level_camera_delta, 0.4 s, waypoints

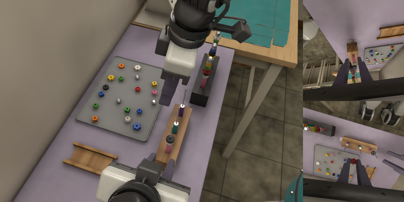R 45 444 359, -13 99 4, -22 1 -98, 20. L 33 493 223, 24 71 66, -94 1 33, 28. Base. Camera 605, 2 79 61, 100 -3 0

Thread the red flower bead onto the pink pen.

R508459423500507499480 L500500500 B500500500
